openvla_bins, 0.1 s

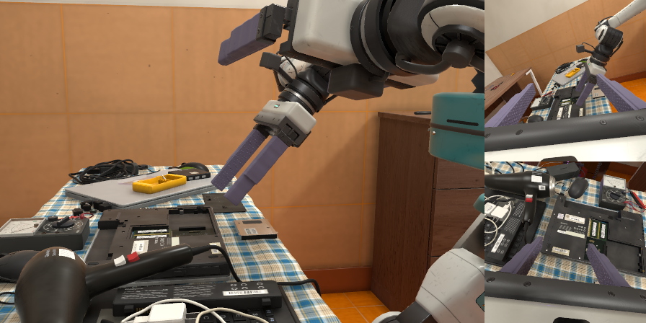R -24 42 735, -64 77 -5, -26 -16 95, 92. L 48 -104 511, -37 -4 93, 91 17 37, 128. Camera 293, 0 -99 -17

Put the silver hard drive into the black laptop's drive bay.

135 127 145 128 131 127 236 128 128 128 128 128 128 255
